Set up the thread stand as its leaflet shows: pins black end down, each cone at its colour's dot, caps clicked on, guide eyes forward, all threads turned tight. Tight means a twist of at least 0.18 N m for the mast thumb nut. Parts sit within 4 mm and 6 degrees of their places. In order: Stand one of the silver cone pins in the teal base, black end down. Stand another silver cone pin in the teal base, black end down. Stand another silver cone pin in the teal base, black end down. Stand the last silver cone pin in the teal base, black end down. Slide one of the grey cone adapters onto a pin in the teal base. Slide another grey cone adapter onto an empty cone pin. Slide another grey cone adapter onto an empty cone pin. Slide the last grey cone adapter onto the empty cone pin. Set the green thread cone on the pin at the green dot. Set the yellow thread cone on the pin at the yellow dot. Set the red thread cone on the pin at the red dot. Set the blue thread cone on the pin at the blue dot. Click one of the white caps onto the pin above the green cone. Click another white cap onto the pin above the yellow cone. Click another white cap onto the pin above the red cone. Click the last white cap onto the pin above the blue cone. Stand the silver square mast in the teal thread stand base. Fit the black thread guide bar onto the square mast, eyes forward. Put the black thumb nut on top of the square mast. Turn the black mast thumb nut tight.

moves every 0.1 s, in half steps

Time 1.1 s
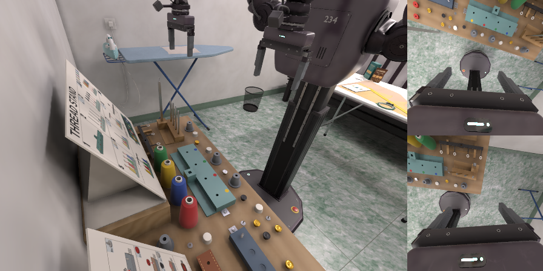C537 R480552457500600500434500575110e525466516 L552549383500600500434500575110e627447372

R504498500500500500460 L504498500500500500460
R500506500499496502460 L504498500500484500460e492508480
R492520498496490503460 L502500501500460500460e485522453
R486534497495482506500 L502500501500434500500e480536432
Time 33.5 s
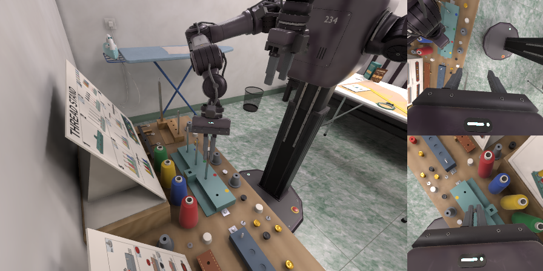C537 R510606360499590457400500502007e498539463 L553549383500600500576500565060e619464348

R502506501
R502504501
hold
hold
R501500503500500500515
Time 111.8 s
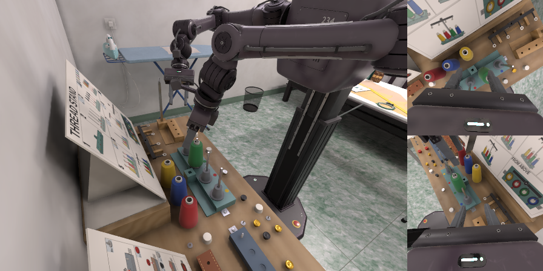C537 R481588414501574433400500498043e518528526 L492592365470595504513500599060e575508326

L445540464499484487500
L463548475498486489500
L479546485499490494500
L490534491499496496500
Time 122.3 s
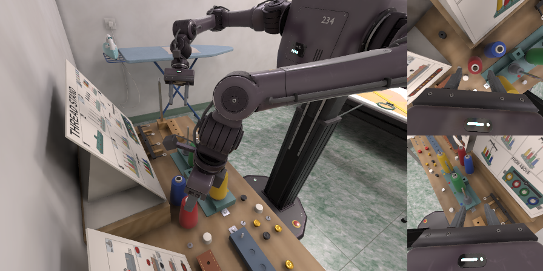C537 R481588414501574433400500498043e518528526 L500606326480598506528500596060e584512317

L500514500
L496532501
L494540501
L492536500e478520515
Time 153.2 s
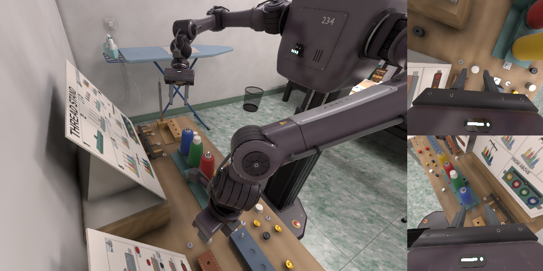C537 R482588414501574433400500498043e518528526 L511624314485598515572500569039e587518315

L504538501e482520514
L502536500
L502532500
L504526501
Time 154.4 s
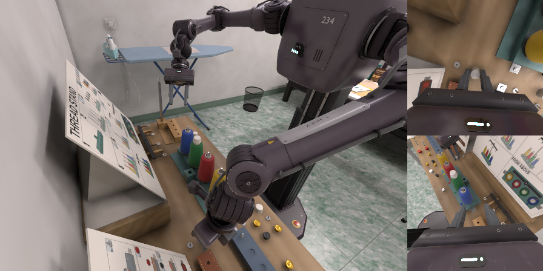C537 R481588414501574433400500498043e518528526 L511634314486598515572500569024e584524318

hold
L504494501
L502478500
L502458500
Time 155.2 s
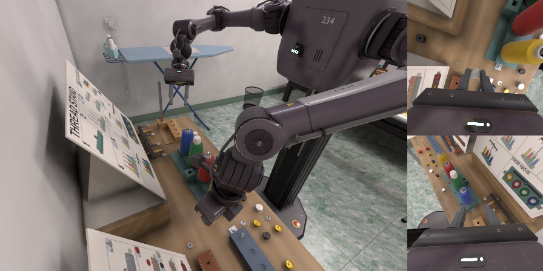C537 R482588414501574433400500498043e518528526 L512614320485598515572500569023e590514314

L514416555
L514420561
L514422563
L515426565
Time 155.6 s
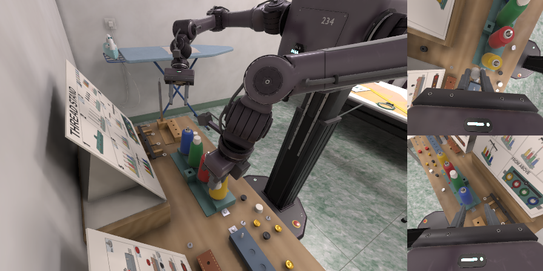C537 R481588414501574433400500498043e518528526 L514596333485598515572500569023e595504312

L514438561
L513452557
L511476548e490488508
L509498539e488494507
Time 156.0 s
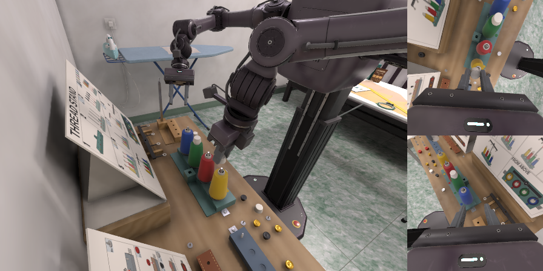C537 R481588414501574433400500498043e518528526 L517588345485598515572500569023e596499313

L507516524
L504524509
L504516501
hold
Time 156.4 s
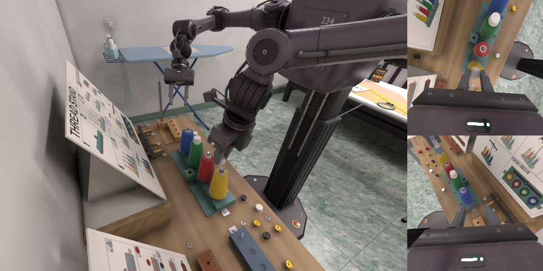C537 R481588414501574433400500498043e518528526 L517592347486598515572500569023e595501313

hold
hold
hold
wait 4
L504502499
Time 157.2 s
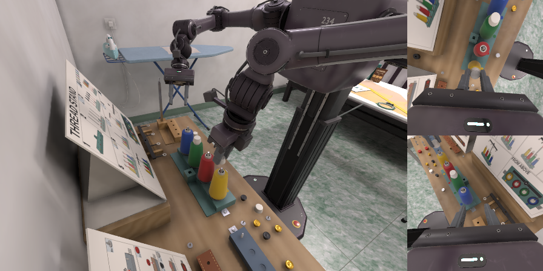C537 R481588414501574433400500498043e518528526 L517592347486598515572500569023e595501313

L505506497
L505508497
L507508496
L507510496
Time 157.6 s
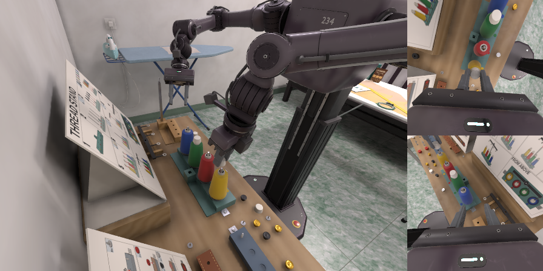C537 R481588414501574433400500498043e518528526 L518594346486598515572500569023e595501313

L507510496
L505508495
L505508497
L505508497
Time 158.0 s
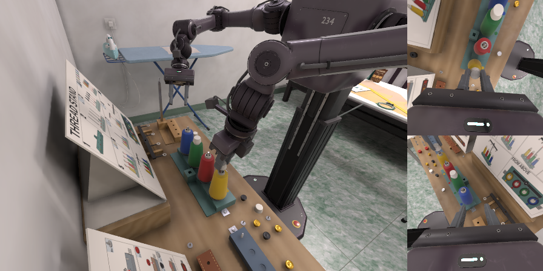C537 R481588414501574433400500498043e518528526 L518596346486598516572500569023e595503312

L504508499
L504508499
L502508500
L502508500
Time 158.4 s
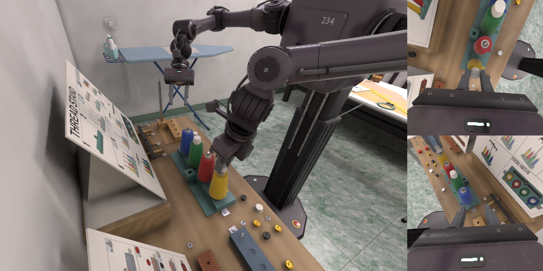C537 R481588414501574433400500498043e518528526 L518598345486598515572500569023e595504312

L502508500
L502506500
hold
hold
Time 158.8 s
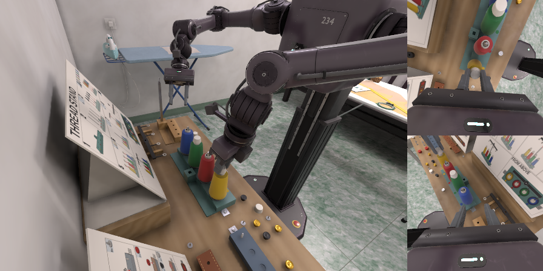C537 R481588414501574433400500498043e518528526 L518600345486598516572500569023e595504312

L504504499
L504510499
L506516499
L505522497
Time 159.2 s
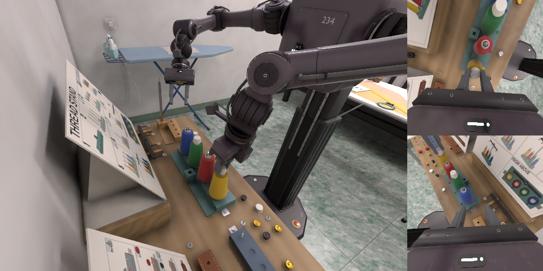C537 R482588415501574433400500498043e518528526 L518600346485598516572500569023e595505312

L505528497
L505532497
L506534499
L509532498
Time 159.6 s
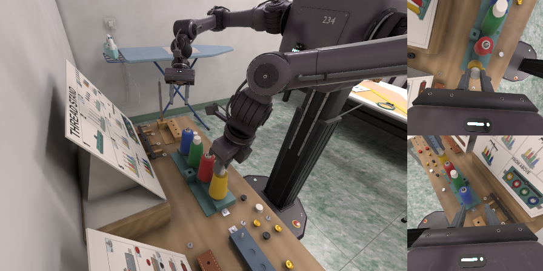C537 R482588415501574433400500498043e518528525 L518600346484597516572501569023e595505312

L509522498
L509512498
L509504498
L509498498e497490503
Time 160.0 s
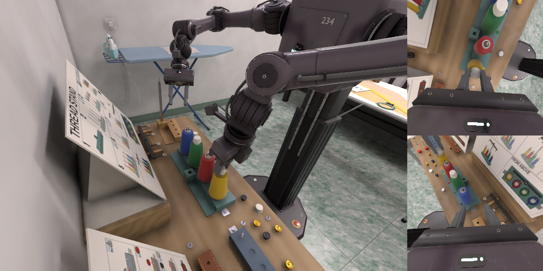C537 R481588414501574433400500498043e518528525 L518600345485598516572500569023e595505312

Le495492503
L506498501
hold
hold
L502498500500500500516
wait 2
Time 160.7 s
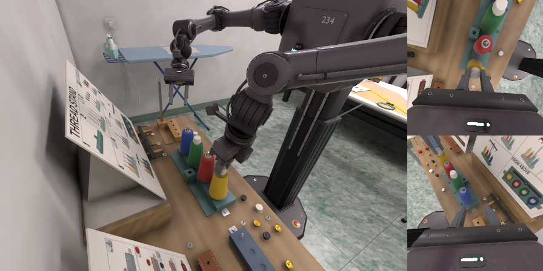C537 R481588414501574433400500498043e518528526 L519600345485598515572500569023e595504312

hold
L504498499
hold
L502496499
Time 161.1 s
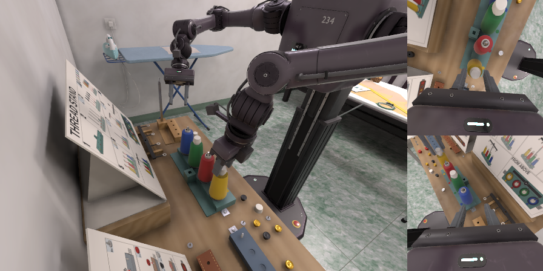C537 R481588414501574433400500498043e518528526 L519600345485598515572500569039e595504312

L502480500
L504460501500498500500
L508452500500496500500
L517454498500492500500
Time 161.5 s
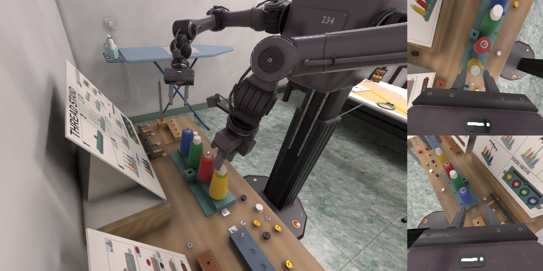C537 R481588414501574433400500498043e518528526 L519593345485598515571500570039e597501312

L530474493500488500500
L545498490500486500500
L561524486500482500500
L572544484500476500500e554520480
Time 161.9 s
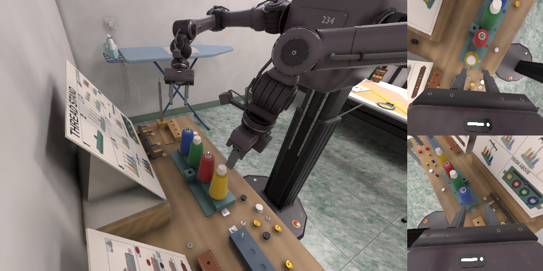C537 R481588414501574433400500498043e518528526 L528592343483598513563500578039e606502308

L577558485500470500500
L575564485500468500500
L572572484500468500500
L563576486500470498500
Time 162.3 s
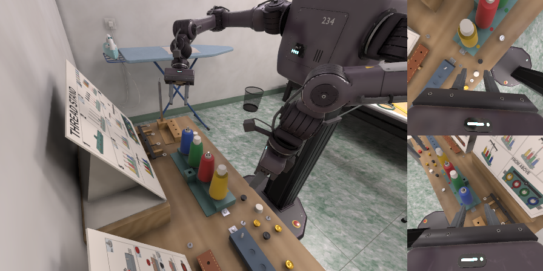C537 R482588414501574433400500498043e518528526 L544606340481598509543500590039e619509304

L547572491500476498500
L530564493500482500500e502522499
L515548495500488502500
L508530500500494500500
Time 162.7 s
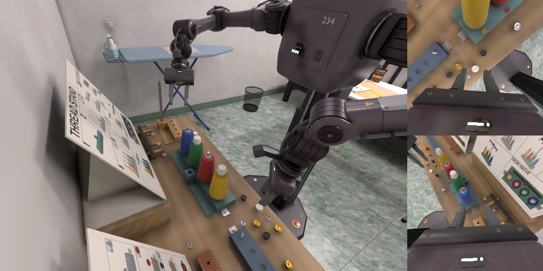C537 R481588414501574433400500498043e518528525 L551620338480598506529500596039e622515303

L506516501
L502506500500498500500
L502502500
hold
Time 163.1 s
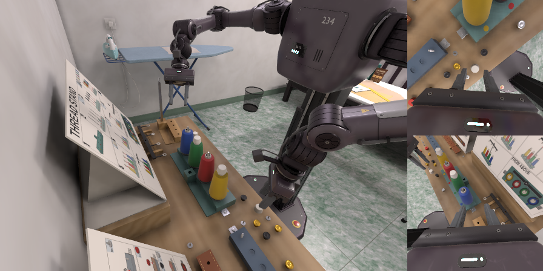C537 R482588414501574433400500498043e518528526 L552622338480598506527500596039e622516303

hold
L500516500
L500534500500500502500
L501540502e491532504
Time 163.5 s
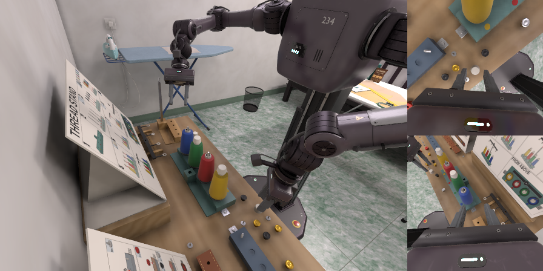C537 R481588414501574433400500498043e518528526 L551627338480598506528500596039e620517303

L502538500e491528502
L502532500e489518502
L502524500e489512502
L502514500e489510504
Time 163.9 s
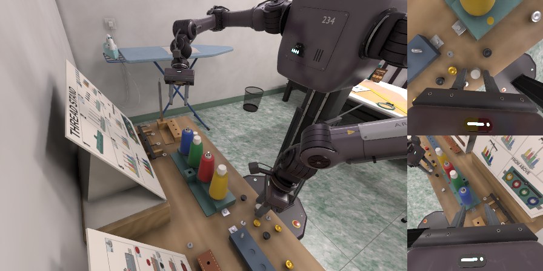C537 R482588414501575433400500498043e518528526 L551634338480598506527500596039e619522304

hold
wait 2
L502498500500500500461
hold
hold
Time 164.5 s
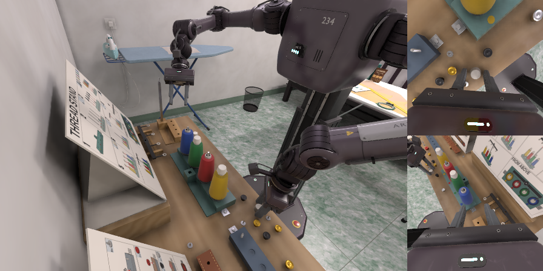C537 R482588414501574433400500498043e518528526 L551634338480598506527500596037e619522304

hold
hold
hold
L504496501
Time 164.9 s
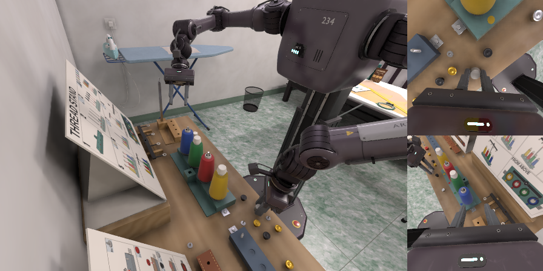C537 R481588414501574433400500498043e518528526 L551634338480598506527500596025e619522304

L502480500
L500458502
L492436506
L483420512
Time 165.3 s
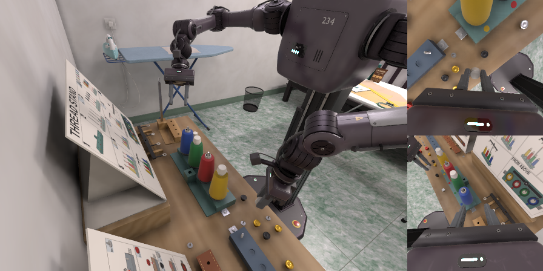C537 R482588414501574433400500498043e518528526 L550624339479598506527500596025e621519303

L469414517
L459414525e462466505
L448418529e446462510
L441422533e439464514
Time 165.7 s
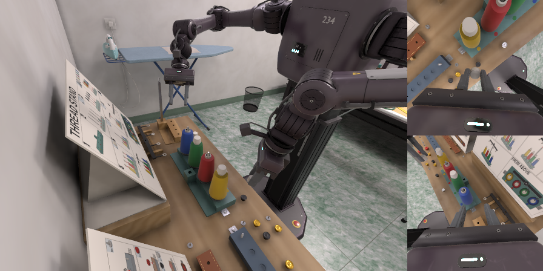C537 R482588414501575433400500498043e518528525 L540605344480598506527500596025e615512304

L438430537e434468519
L433434540
L428442543
L424450544
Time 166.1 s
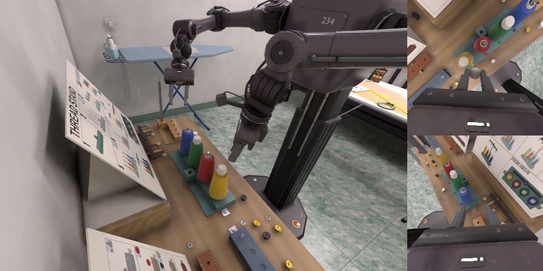C537 R481588414501574433400500498043e518528526 L524592353480598506527500596025e600505309

L426462542
L432474537
L444492530
L460508523e456500531
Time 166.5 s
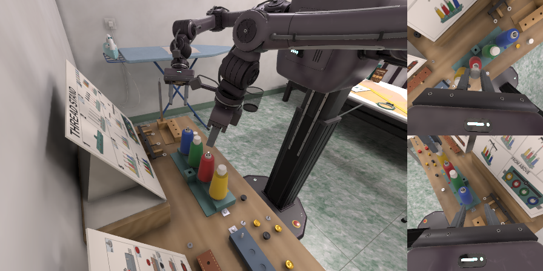C537 R481588414501574433400500498043e518528526 L511588360480598506527500596025e586503318

L478520513
L493524504
L500518500
hold
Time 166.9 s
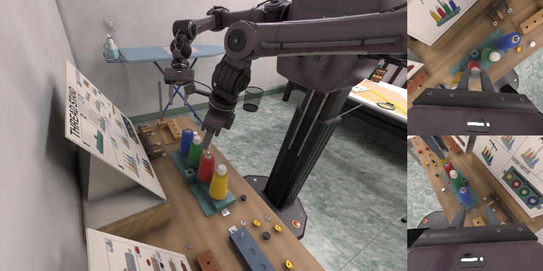C537 R481588414501574433400500498043e518528526 L507592362480598506527500596025e582505320

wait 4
L504498499
hold
hold
L504500499
L506504499
